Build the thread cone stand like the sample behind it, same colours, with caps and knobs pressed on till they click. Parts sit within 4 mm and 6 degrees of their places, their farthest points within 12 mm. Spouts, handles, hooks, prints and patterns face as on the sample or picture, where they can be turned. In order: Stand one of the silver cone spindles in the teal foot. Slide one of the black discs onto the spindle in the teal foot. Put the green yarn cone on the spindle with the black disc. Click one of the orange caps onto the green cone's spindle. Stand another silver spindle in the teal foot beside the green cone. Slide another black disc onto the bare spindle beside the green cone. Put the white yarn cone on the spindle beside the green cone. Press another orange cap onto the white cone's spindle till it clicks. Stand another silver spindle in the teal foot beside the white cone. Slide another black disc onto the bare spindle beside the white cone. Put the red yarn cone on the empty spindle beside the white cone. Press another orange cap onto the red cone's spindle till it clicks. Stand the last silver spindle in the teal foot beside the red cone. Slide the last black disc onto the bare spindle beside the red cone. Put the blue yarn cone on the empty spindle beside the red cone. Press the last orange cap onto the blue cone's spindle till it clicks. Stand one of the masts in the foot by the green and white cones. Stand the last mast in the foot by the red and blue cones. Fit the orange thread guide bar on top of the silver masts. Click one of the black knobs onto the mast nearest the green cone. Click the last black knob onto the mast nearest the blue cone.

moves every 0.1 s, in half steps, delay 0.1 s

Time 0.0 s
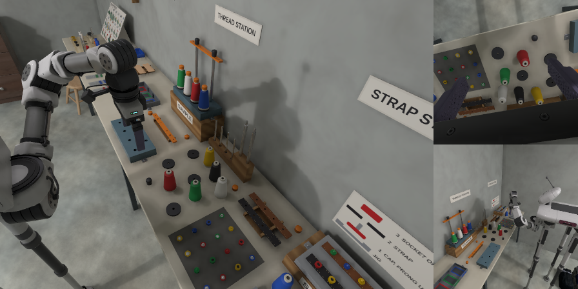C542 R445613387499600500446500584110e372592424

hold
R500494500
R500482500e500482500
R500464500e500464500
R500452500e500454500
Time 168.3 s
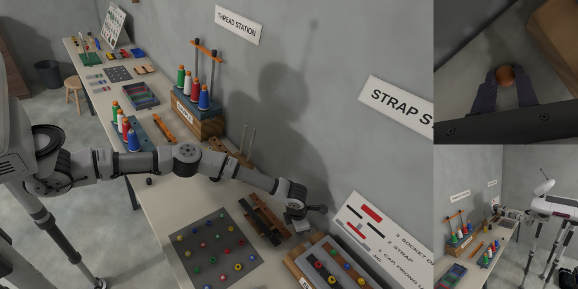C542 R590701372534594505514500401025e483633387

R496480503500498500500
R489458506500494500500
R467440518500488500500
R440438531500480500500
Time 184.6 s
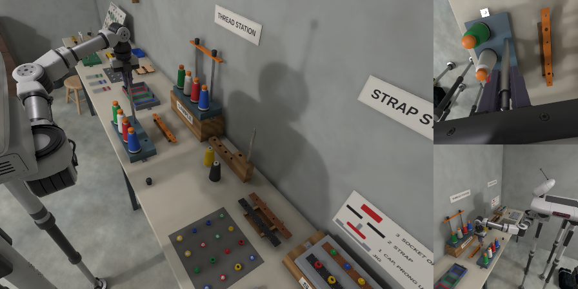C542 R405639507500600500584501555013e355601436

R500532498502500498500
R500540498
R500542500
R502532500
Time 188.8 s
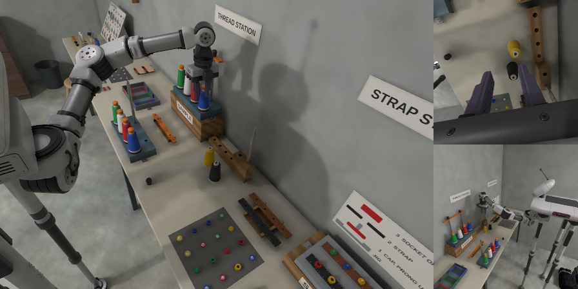C542 R494620458500600500584500555035e409585440

R598506444
R600508444500500500500
R600510444
R600514446
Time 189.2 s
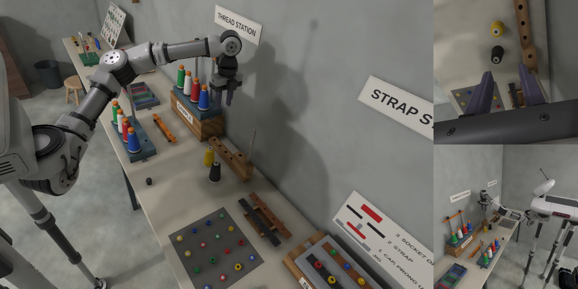C542 R515621447500600500584500554035e428585435

R596518446500500500500
R591524449
R579530455
R554542470
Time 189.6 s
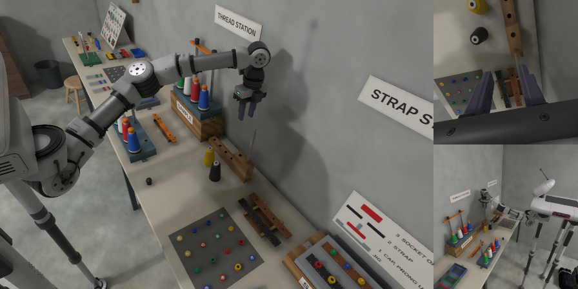C542 R537625435499600500584501555035e453590422

R527554483
R509570494
R504580497
R500572500
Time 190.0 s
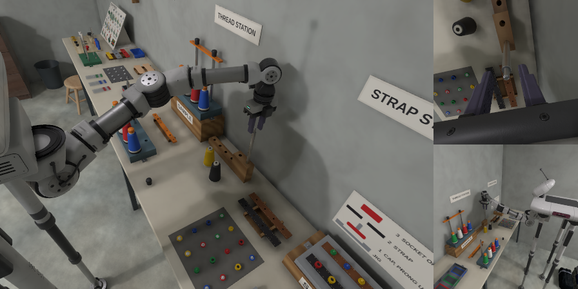C542 R543635432500600500584500555035e455595422

R500552500
R498526500
hold
hold
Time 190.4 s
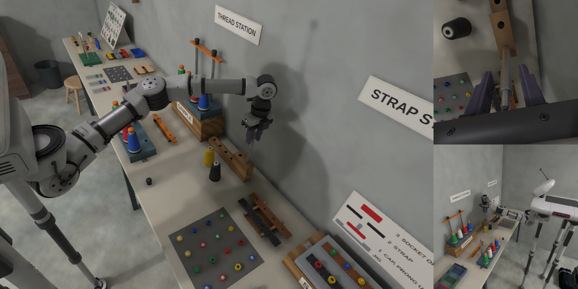C542 R543647432500600500584500555035e454599426

hold
R500500500500500500465
hold
hold
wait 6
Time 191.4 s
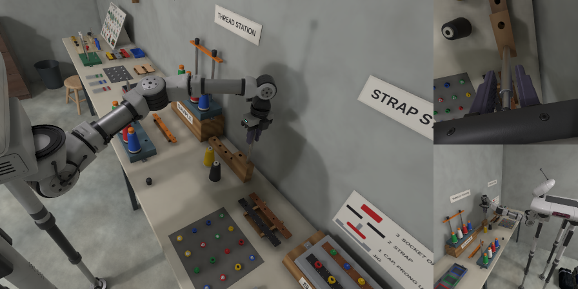C542 R543647432500600500584500555019e454599426

hold
hold
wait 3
R500472500
R500440500
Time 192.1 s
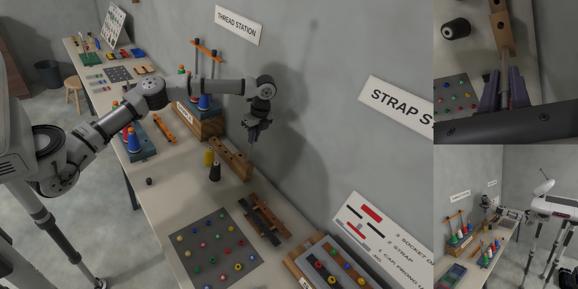C542 R543647432500600500584500555013e454599426

R500412500
R500402500
R500408500
R496424501
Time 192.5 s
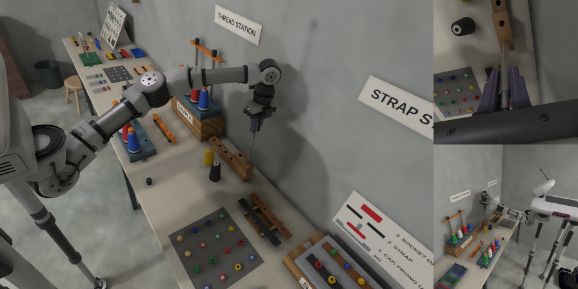C542 R543629432500600500584500555013e457591419

R475444508
R451460519
R424474532
R407484537e404486566
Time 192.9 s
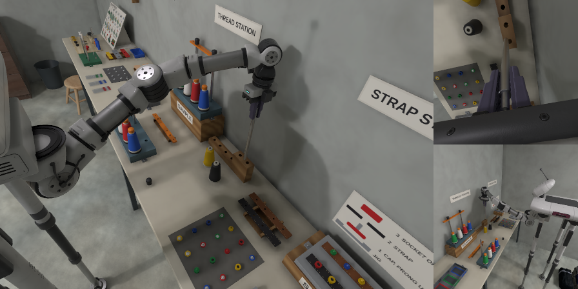C542 R536618434500600500584500554013e448586424

R397494539e398492565
R395500539e392492554
R395504539
R395504539
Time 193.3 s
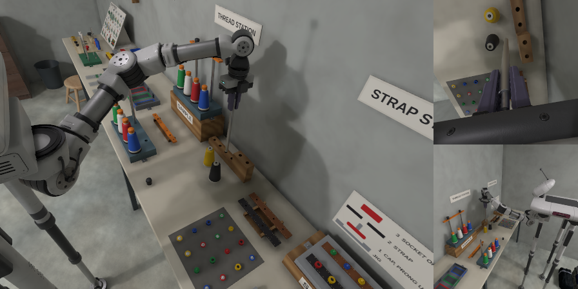C542 R517617441500600500584500554013e431584433

R395506539
R396508541
R397510539
R397512539498500498500
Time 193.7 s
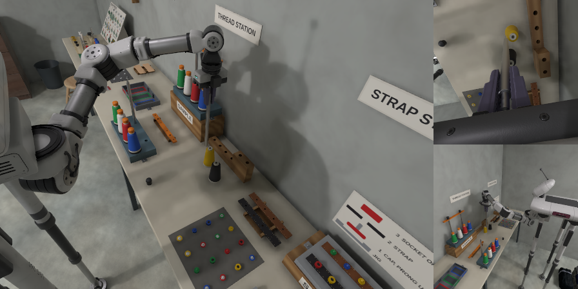C542 R493619450500600500584500555013e404583440

R397514539
R397514539500500500500
R399514538e408520498
R399516538
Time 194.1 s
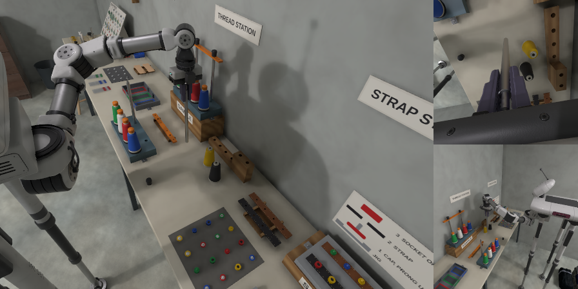C542 R474622457500600500584500555013e387585441

R397520539
R397522539
R399524536
R403524536
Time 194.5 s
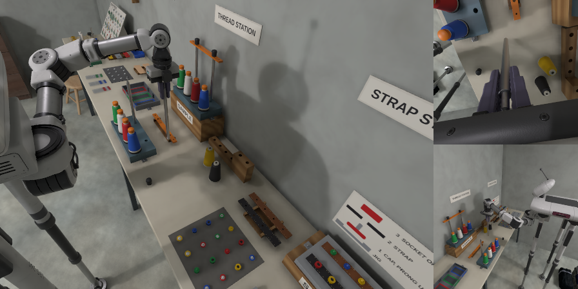C542 R452626464500600500584500554013e369590438

R407528535
R416530531
R435530524
R458526516
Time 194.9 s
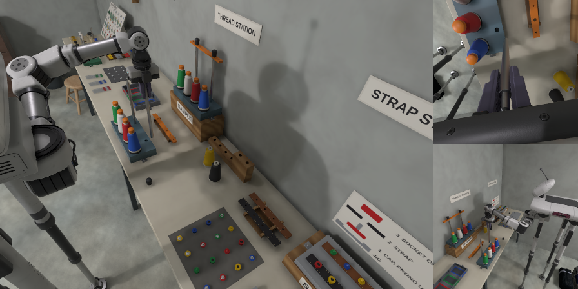C542 R430633472500600500584500554013e351597432

R479516508
hold
hold
hold
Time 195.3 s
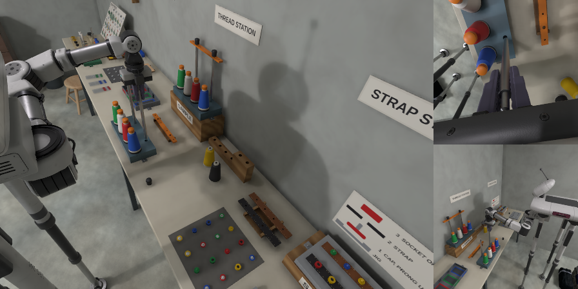C542 R426636474500600500584500554013e349598432

R499502504514500508500
R497506507525500514500
R497504505518500511500
R498500500507500505500
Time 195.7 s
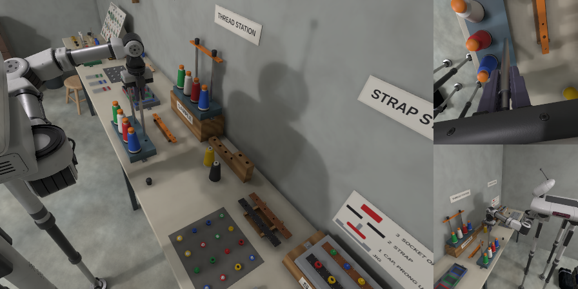C542 R426636474493599511584500554013e350595431

hold
hold
R501496496486500492500
R503492491475500484500
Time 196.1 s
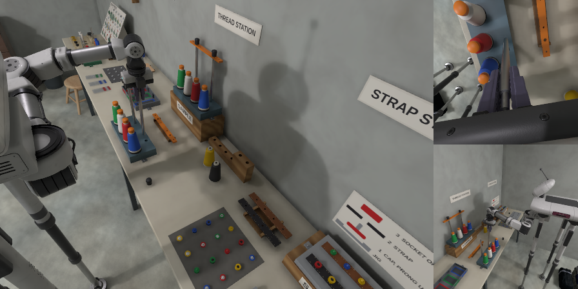C542 R426636474493599511584500554013e350594430

R501494494481500487500
R500498498493500495500
hold
hold
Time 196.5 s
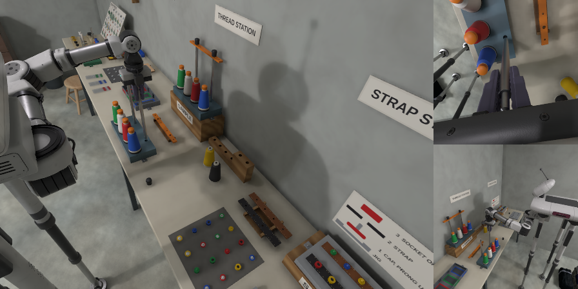C542 R426635473500600500584500554013e349598431

R498506502
R497512505
R496516503e496516503
R498514500
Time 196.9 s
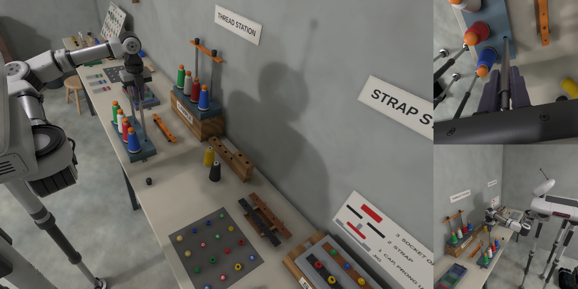C542 R426637474500600500584500554013e349598431

R500514500
R500512500
hold
R500502500
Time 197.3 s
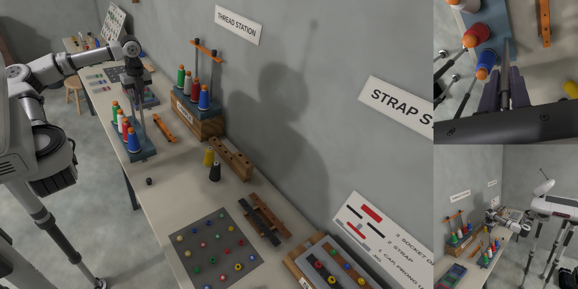C542 R426640474500600500584500554013e348601432

hold
hold
R502516500
R502532498
R502538498500500500500
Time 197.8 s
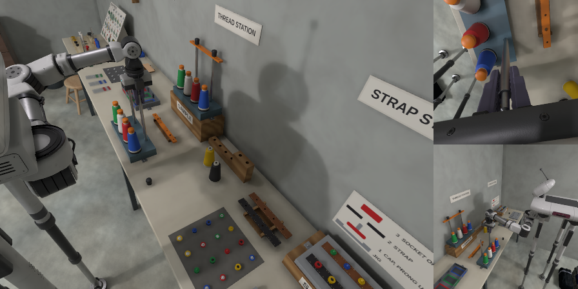C542 R426642474500600500584500554013e348602432

R502540500
R502530500
hold
hold
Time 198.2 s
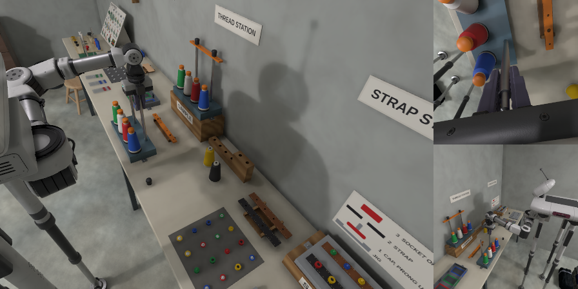C542 R426647474500600501584500554013e348604432

hold
R500502500
R500500500498500500519
R500498500
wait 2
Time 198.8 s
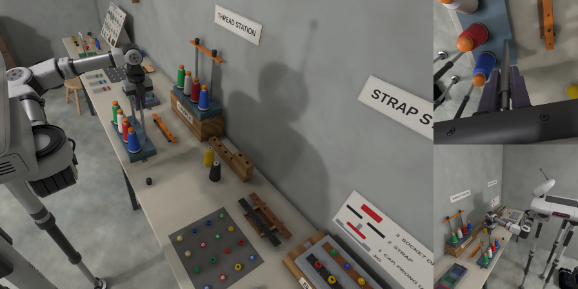C542 R426647474499600500584500554013e348604432

hold
R500500500500500500500
hold
hold
hold
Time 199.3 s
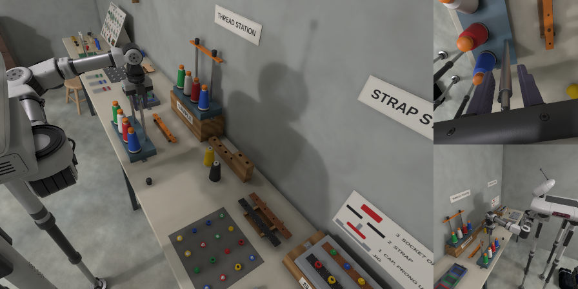C542 R426646474499600500584500554032e348603432

R500472500
R500442500
R500418500
R498414502
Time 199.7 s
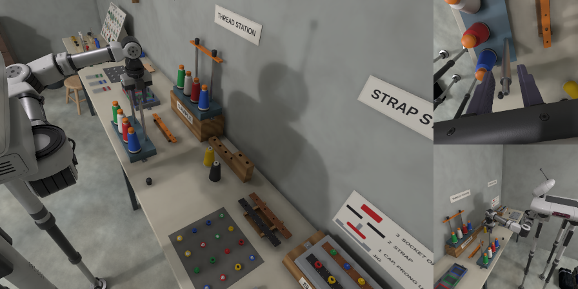C542 R426639474500600500584500554032e348601432

R497426507
R497450515
R494486536
R492520556
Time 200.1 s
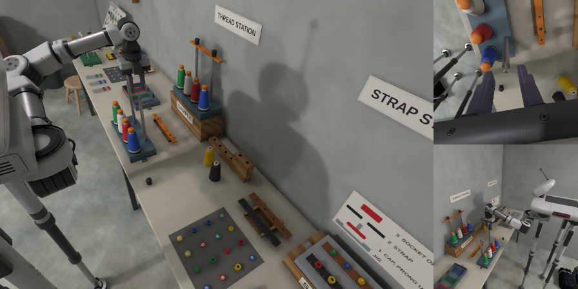C542 R425625476500600500584500554032e351593431

R496554570
R505572572500500500508
R510584569
R515590564
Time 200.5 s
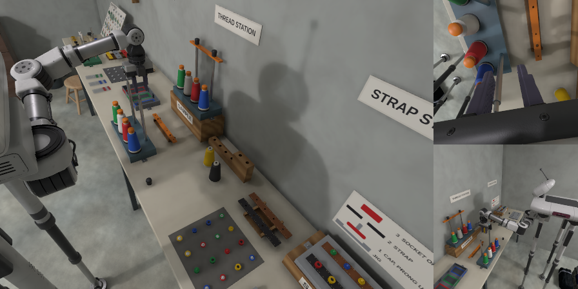C542 R425638492500600500584500554033e357600437

R520596557
R523598551e534558529
R524600544500500500500e535560526
R526602542e536554522
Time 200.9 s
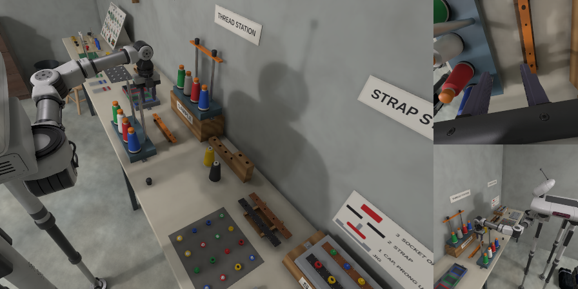C542 R429658503500600499584500554040e364611443

R527602538
R528602534
R527600528
R526596522
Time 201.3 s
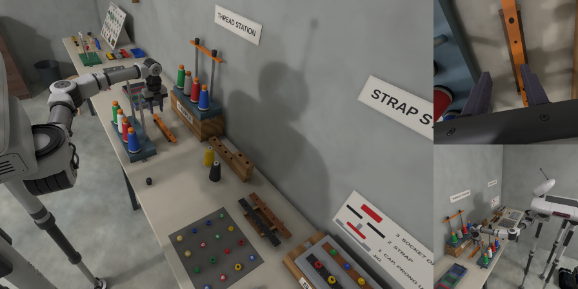C542 R435680511500600499584500555040e373622446

R521582515
R516564509
R507536505
hold
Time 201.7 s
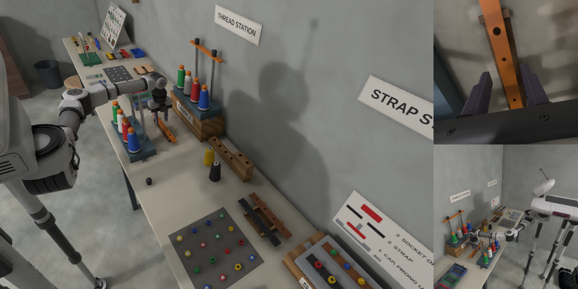C542 R438693513500600500584500555040e377628447

hold
hold
hold
R496512503
R494524503
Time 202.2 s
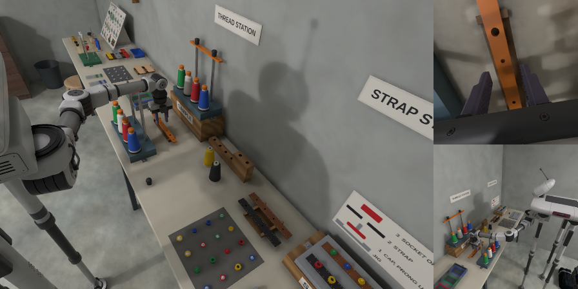C542 R438693513500600500584500555040e377629447

R496528503
R498522500
R500512500
hold
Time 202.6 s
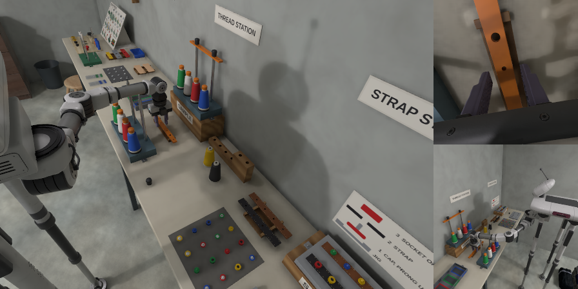C542 R437698514500600500584500555040e377631447

hold
hold
R500500500500500500460
hold
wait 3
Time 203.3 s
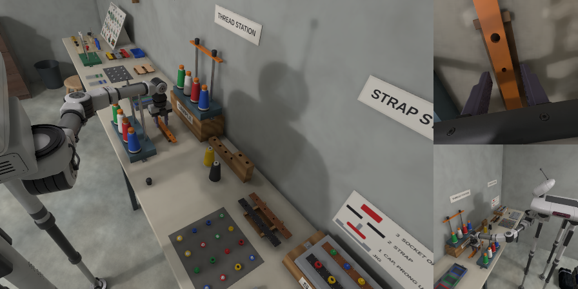C542 R437699514500600500584500555033e378631447

hold
hold
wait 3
R498470500
R496438499
